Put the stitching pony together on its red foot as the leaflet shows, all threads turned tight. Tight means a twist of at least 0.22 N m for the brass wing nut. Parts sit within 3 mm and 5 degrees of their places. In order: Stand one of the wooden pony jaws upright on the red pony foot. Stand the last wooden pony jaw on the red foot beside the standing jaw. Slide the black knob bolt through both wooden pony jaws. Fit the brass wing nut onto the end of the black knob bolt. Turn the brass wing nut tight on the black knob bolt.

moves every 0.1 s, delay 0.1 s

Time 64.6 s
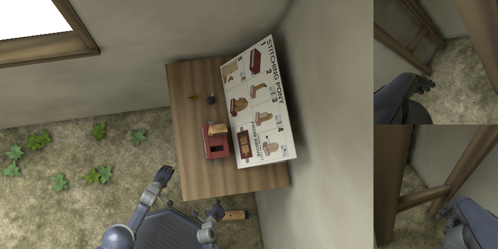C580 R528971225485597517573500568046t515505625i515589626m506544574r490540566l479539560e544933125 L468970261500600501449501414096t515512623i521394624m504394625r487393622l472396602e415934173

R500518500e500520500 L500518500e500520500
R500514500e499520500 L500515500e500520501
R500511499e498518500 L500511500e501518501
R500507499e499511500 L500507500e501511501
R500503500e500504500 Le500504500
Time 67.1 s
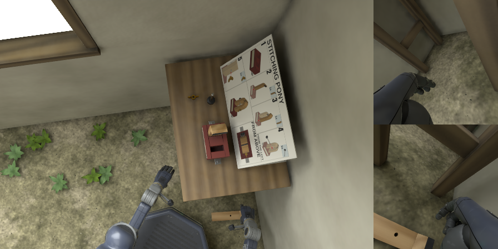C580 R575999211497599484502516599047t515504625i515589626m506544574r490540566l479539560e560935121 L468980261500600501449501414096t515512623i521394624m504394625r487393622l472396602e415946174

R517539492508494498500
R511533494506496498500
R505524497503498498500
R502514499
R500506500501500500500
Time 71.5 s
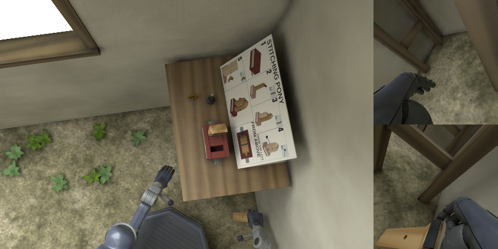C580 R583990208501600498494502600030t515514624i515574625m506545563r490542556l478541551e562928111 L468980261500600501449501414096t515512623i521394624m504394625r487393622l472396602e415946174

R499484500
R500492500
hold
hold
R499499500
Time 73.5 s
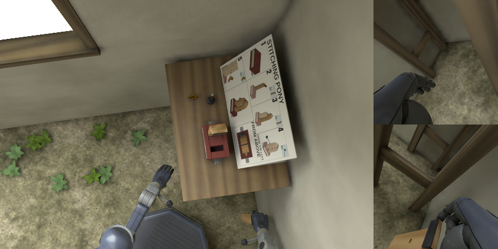C580 R583960208500600498494502600030t515514624i515574625m506545563r490542556l478541551e564904110 L468957261500600501449501414096t515512623i521394624m504394625r487393622l472396602e415925174

R500479500e500480500 L500480500e500480500
R499479500e500480500 L499480500e500480500
R499479500e500480500 L499480500e500480500
R500480500e500480500 L500481500e500480500
R500479500e500479500 L500480499e500480500
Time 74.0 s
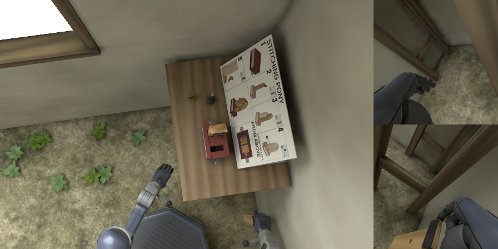C580 R583949208501600498494502600030t515514624i515574625m506545563r490542556l478541551e564893110 L468945261500600501449501414096t515512623i521394624m504394625r487393622l472396602e415914174

R499479500e500480500 L499479499e500480500
R499480500e500480500 L499480500e500480500
R500479499e500480500 L500480500e500480500
R500477499e500479500 L500479500e500480501
R499479500e500480500 L499480500e500480500
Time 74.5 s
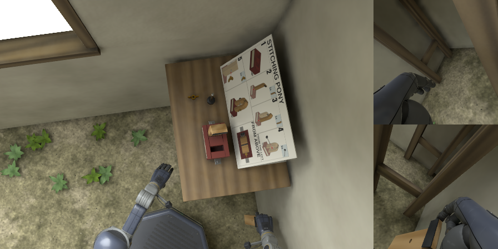C580 R583938208500600498494502600030t515514624i515574625m506545563r490542556l478541551e564882110 L468934261500600501449501414096t515512623i521394624m504394625r487393622l472396602e415903174

R499480500e500480500 L499480500e500480500
R500479500e500480500 L499480500e500480500
R500479500e500480500 L500480500e500480500
R499479500e501479500 L500480500e500480500
R499478500e501479500 L499479500e500480500
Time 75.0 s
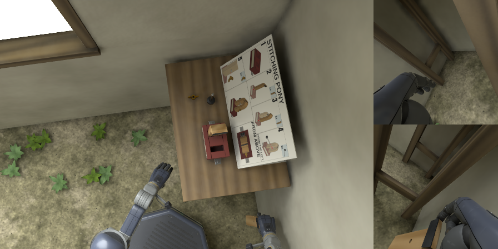C580 R583927208501600498495502600030t515514624i515574625m506545563r490542556l478541551e564870110 L468923261500600501449501414096t515512623i521394624m504394625r487393622l472396602e415892174

R499478500e500480500 L499479499e500480500
R499479499e500480500 L500480499e500480500
R500479499e500480500 L499481500e500480500
R500480500e500480500 L499481500e500480500
R499483500e499481501 L499484500e500480499
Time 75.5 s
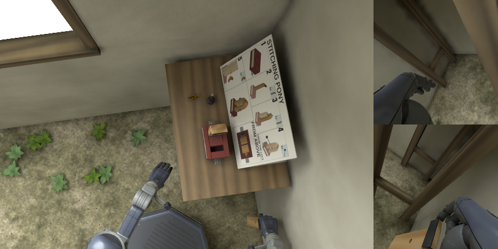C580 R583915208501600498495502600030t515514624i515574625m506545563r490542556l478541551e564859110 L468912261500600501449501414096t515512623i521394624m504394625r487393622l472396602e415880174

R499487500e499484501 L500488500e499481499
R500491500e499490501 L500492499e499488499
R499495500e500496500 L499496499
hold
hold
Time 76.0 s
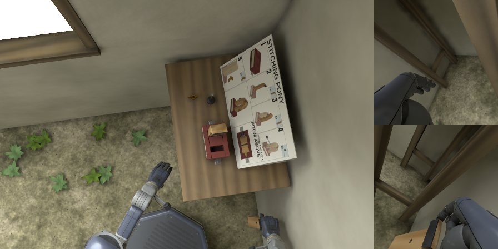C580 R583911208500600498494502600030t515514624i515574625m506545563r490542556l478541551e564852110 L468907261500600501449501414096t515512623i521394624m504394625r487393622l472396602e415872174

hold
R500497500 L499498500
R500495500 L499496500
R499492500e500493500 L499493500e500493500
R499488499e500487500 L500489500e500487500
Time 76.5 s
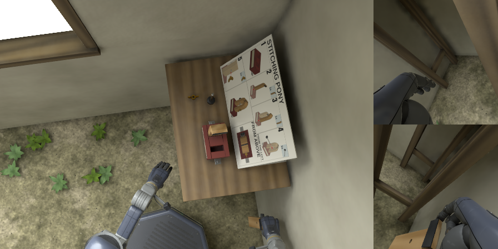C580 R583910208501600498494502600030t515514624i515574625m506545563r490542556l478541551e564852110 L468906261500600501449501414096t515512623i521394624m504394625r487393622l472396602e415873174

R499484499e500484500 L500485499e500483500
R499481500e500482500 L499481499e500482500
R500477500e501480500 L499478500e500481501
R500473500e501478499 L499475500e501481502
R499474500e501479500 L499475500e501480501
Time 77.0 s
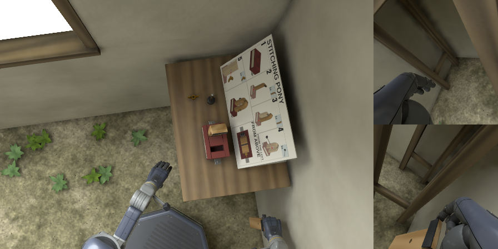C580 R583901208501600498494502600030t515514624i515574625m506545563r490542556l478541551e564843110 L468897261500600501449501414096t515512623i521394624m504394625r487393622l472396602e415864174

R499477499e501479500 L499477500e500480501
R499479499e500480500 L500479500e500480500
R499479500e500480500 L500480500e500480500
R499479500e501479500 L499480500e500480500
R499479500e501480500 L499480499e500480500
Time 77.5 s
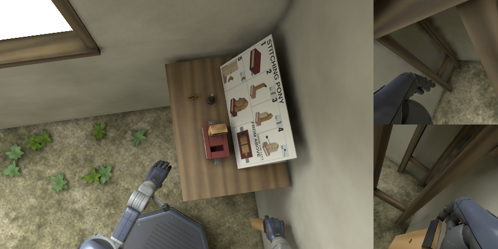C580 R583888208501600498494502600030t515514624i515574625m506545563r490542556l478541551e564831110 L468885261500600501449501414096t515512623i521394624m504394625r487393622l472396602e415852174

R499479499e500480500 L499479499e500480500
R499479499e500480500 L499480500e500480500
R499478500e500480500 L499480500e500480500
R500479500e500480500 L499480500e500480500
R499480500e500480500 L499480500e500480500
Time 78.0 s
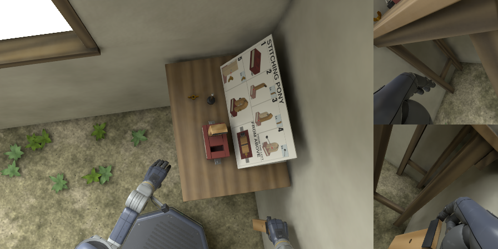C580 R583876208501600498494502600030t515514624i515574625m506545563r490542556l478541551e564820110 L468872261500600501449501414096t515512623i521394624m504394625r487393622l472396602e415841174

R499479500e500480500 L499480499e500480500
R499479500e500480500 L499480499e500480500
R499478499e501479500 L499479500e500480500
R499479499e500479500 L499480500e500480500
R499479500e500480500 L500480500e500480500
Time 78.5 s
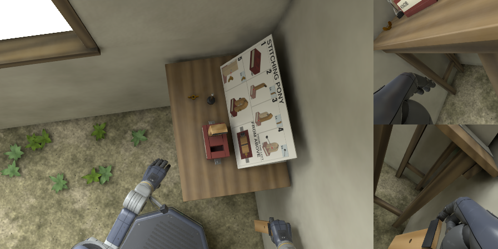C580 R583866208501600498494502600030t515514624i515574625m506545563r490542556l478541551e564809110 L468862261500600501449501414096t515512623i521394624m504394625r487393622l472396602e415830174

R499478500e500480500 L499479499e500480500
R499478500e500480500 L499479500e500480500
R500479499e500479500 L499480500e500480500
R499479499e501479500 L499479500e500480500
R499478500e501479500 L499479499e500480500
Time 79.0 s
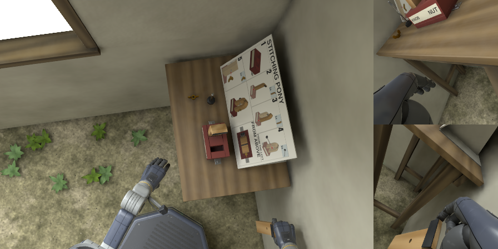C580 R583855208501600498494502600030t515514624i515574625m506545563r490542556l478541551e564797110 L468851261500600501449501414096t515512623i521394624m504394625r487393622l472396602e415818174

R499479500e500480500 L499480499e500480500
R499479499e500480500 L499481500e500480500
R499479499e500480500 L499480500e500480500
R499480500e500480501 L499480500e500480500
R499482500e499481501 L499483499e500479499
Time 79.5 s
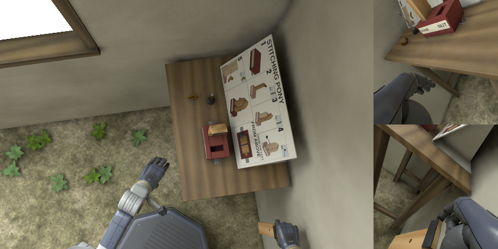C580 R583842208501600498494502600030t515514624i515574625m506545563r490542556l478541551e564786110 L468839261500600501449501414096t515512623i521394624m504394625r487393622l472396602e415807174

R499486500e499483501 L499487499e499481499
R499490499e500488500 L499491500e500487499
R499494500 L499495500e500495500
hold
hold
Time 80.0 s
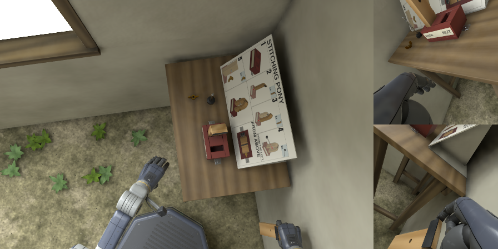C580 R583837208500600498494502600030t515514624i515574625m506545563r490542556l478541551e564778110 L468834261500600501449501414096t515512623i521394624m504394625r487393622l472396602e415799174

hold
hold
B500505496
B500514490
B501523482
B502532475
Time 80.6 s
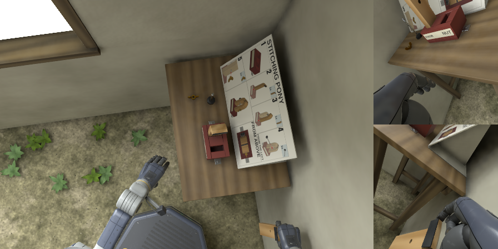C580 R581838208500600498497502600030t515514624i515574625m506545563r490542556l478541551e561778110 L468833262500600501447501415096t515512623i521394624m504394625r487393622l472396602e413799176

R496497501500499500500 B502540469
L498500500 B502547463
B503553458
B504558454
R499499500 B504562451
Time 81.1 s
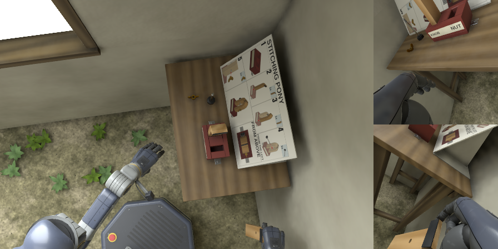C580 R566837206500600498510502600030t515514624i515574625m506545563r490542556l478541551e536778112 L462833276501600501436501423096t515512623i521394624m504394625r487393622l472396602e397799196

B504565448
B505567447
B505567447
B504565448
B504563449
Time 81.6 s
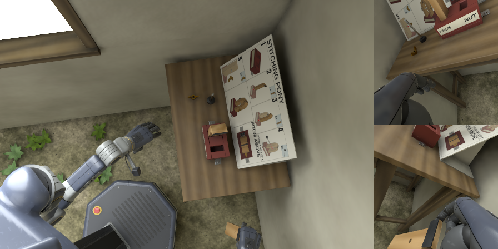C580 R545837207500600498530502596030t515514624i515574625m506545563r490542556l478541551e497778120 L457833296501600501422501438096t515512623i521394624m504394625r487393622l472396602e377799230

B504560452
B503555456
B503549461
B502543467
B502535473
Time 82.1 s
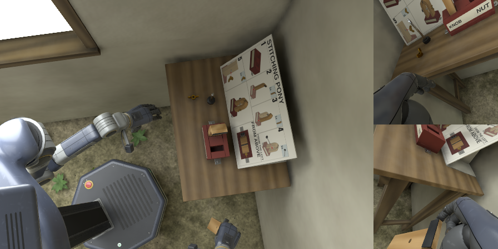C580 R528837211499600498546502589030t515514624i515574625m506545563r490542556l478541551e464778134 L456834314501600500412501452096t515512623i521394624m504394625r487393622l472396602e366799264

B501526479
B500517486
B500508493
hold
hold
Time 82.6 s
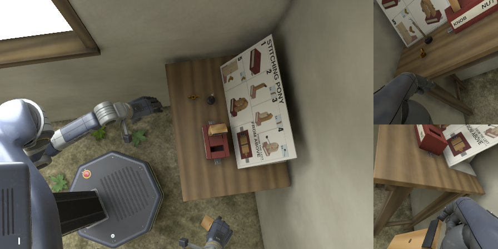C580 R522837213499600498551502586030t515514624i515574625m506545563r490542556l478541551e452778142 L457834320501600500409501458096t515512623i521394624m504394625r487393622l472396602e364799278

hold
hold
hold
R498492502500501500500t502517498i502483497r500501500
R499484503499503499500t503527495i504474493
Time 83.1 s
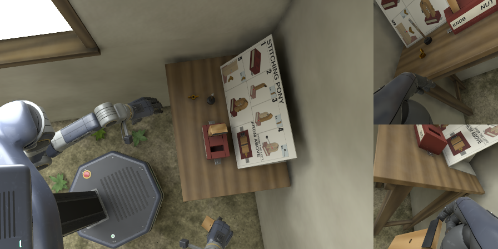C580 R522837212499600498551502586030t515514624i515574625m506545563r490542556l478541551e452778142 L457833320501600500409501458096t515512623i521394624m504394625r487393622l472396602e364799278

R500474505499505499500t503532492i504469490
R499464508499507499500t502534491i504468489
R499456510499508499500
R498451511498509499500
R499449511498510499500
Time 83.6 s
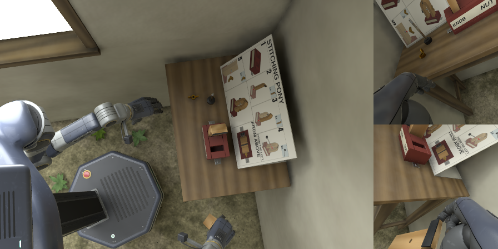C580 R523819216500600496561503579029t515515624i514574625m506545563r490543556l478541551e454776140 L457833320501600500409501458096t515512623i521394624m504394625r487393622l472396602e364799278

R499449511499510499500e526485501
R499450511499510498500e530481502
R499450511498510498500e534478505
R498450512498510499500e538474508
R498450512499509499500e538471511
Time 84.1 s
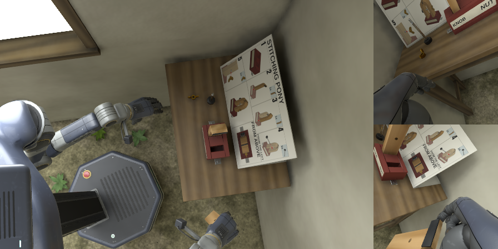C580 R523793221502600493574503567029t516515624i514574625m506545563r490543556l478541551e469767141 L457833320501600500409501458096t515512623i521394624m504394625r487393622l472396602e364799278

R499451512499509499500e537469514
R499453514498510499500e538465519
R499460521498510499500e538465526
R499469529498510499500e537468534
R499479538498510499500e536472544
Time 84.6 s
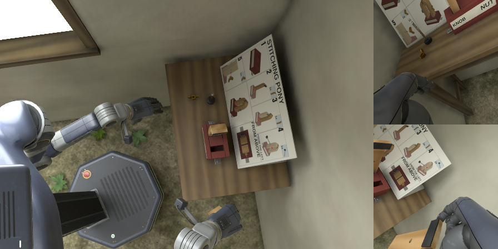C580 R523766231503599489586503551029t516515624i514574625m506545563r490543556l478541551e490749150 L457833320501600500409501458096t515512623i521394624m504394625r487393622l472396602e364799278

R499487545499510498500e531473548
R499491549499509498500e525464550
R499493550498509498500t501533491i506467489r500501499e520463554
R499494551499510498500e514466555
R499493551499510498500e508472557 Le501502501
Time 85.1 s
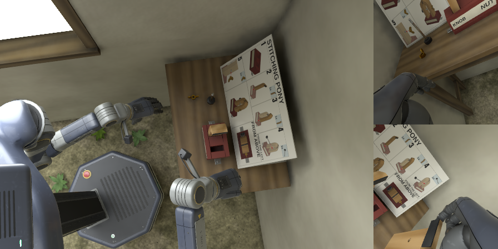C580 R524761257503599485594502534029t515515624i516574626m506545563r490543556l478541551e507731177 L457834320501600500409501458096t515512623i521394624m504394625r487393622l472396602e364799278

R499493550499510498500e502482560
R499494549499509499500e497489559
R500495545499508499500e493491554
R499498539499507498500t506532492e490494548
R499502528500505498500
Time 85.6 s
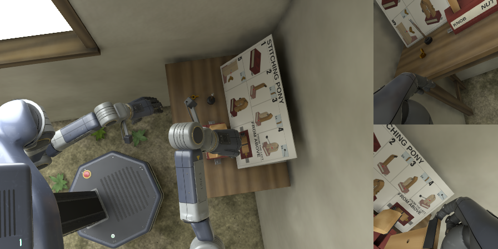C580 R525758284502598482599501516029t512516624i519574626m506545563r490543556l478541551e508721209 L457833320501600500409501458096t515512623i521394624m504394625r487393622l472396602e363799278

R499505517500504499500
R499508507t506533491
R499510501
R500510499
R500509499
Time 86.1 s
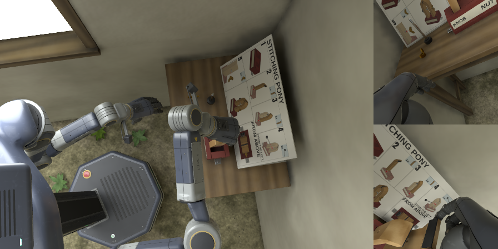C580 R525762291502598481599500511029t515515624i519574626m506545563r490543556l478541551e505722220 L457833320501600500409501458096t515512623i521394624m504394625r487393622l472396602e363799278

R499507499
R499504499t505533491
hold
hold
hold
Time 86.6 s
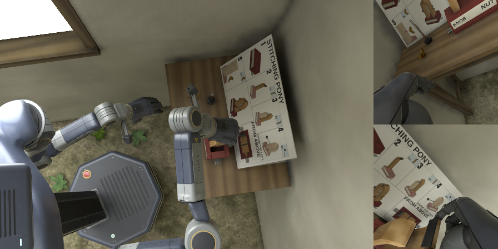C580 R525765291502598482599500511029t516515624i519574626m506545563r490543556l478541551e506725219 L457833320501600500409501458096t515512623i521394624m504394625r487393622l472396602e363799278

Rt505533491
hold
R498499498
R498499497
hold
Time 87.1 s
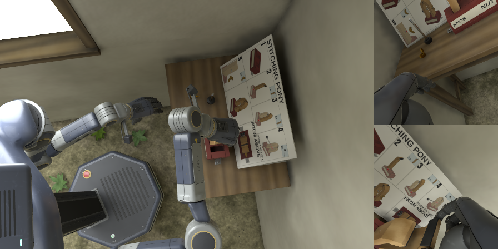C580 R525765291502598482599500512029t519515625i519574626m506545563r490543556l478541551e506725219 L457833320501600500409501458096t515512623i521394624m504394625r487393622l472396602e363799278

hold
hold
R499499500499500500500
R499499499498500499500
R500499499496499499500
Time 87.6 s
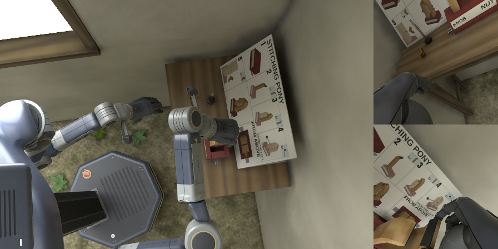C580 R525765290502598481599500512029t519515625i519574626m506545563r490543556l478541551e506725219 L457833320501600500409501458096t515512623i521394624m504394625r487393622l472396602e363799278

R500499499494499499500
R500499499495499499500
R500500499497499499500
hold
hold
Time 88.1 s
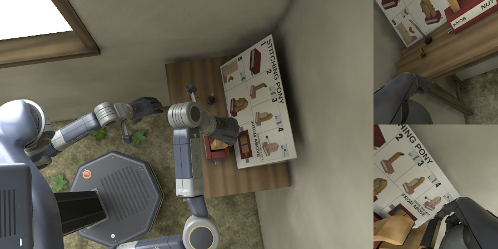C580 R525766290504596473599499513029t519515625i519574626m506545563r490543556l478541551e505724222 L457833320501600500409501458096t515512623i521394624m504394625r487393622l472396602e363799278

hold
hold
R498500498
R498502496
R499504496
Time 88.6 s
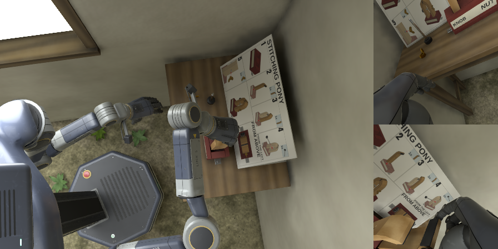C580 R525766289504596473599499513029t519515625i519574626m506545563r490543556l478541551e505724222 L457833320501600500409501458096t515512623i521394624m504394625r487393622l472396602e363799278

R499506496
R499507498e501502498
R499507499 Le501500500
R499507499
R499507499
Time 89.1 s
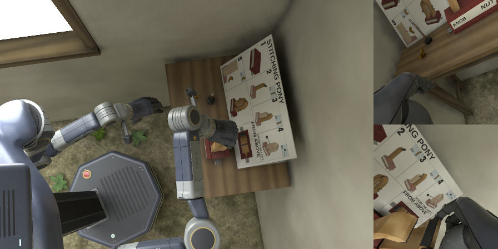C580 R525770288504596473599499513029t519515625i519574626m506545563r490543556l478541551e505726221 L457833320501600500409501458096t515512623i521394624m504394625r487393622l472396602e363798278

R499506500
R499506499e500502500
R499504499e500500500
Re500500500
hold
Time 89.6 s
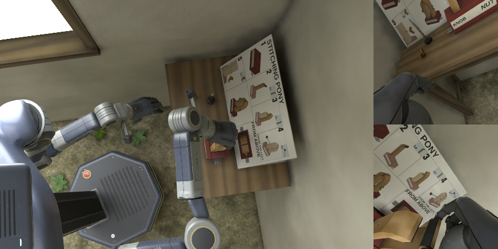C580 R525774288504596473599499513029t519515625i519574626m506545563r490543556l478541551e505727220 L457833320501600500409501458096t515512623i521394624m504394625r487393622l472396602e363799278

hold
R499500501499499500500
R499502502498499500500
R499508502498500500500
R499513502
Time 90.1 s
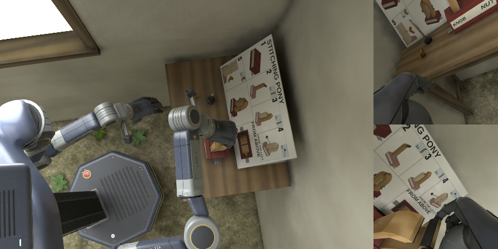C580 R525774289505596472599499514029t519515625i519574626m506545563r490543556l478541551e505728221 L457833320501600500409501458096t515512623i521394624m504394625r487393622l472396602e363799278

R499514501
R499513499t501533491
R499510499
R499505499
R499502499
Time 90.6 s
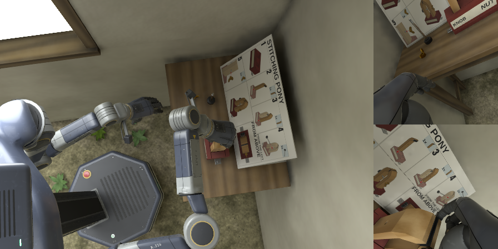C580 R525782290504596471599500514029t519515625i519574626m506545563r490543556l478541551e505732222 L457833320501600500409501458096t515512623i521394624m504394625r487393622l472396602e363799278

hold
hold
Lm500501500
Li498500500m500515500r500508501l500501501
Li496500500m500547485r500538496l502520507
Li495500500m501555465r502563471l505552499
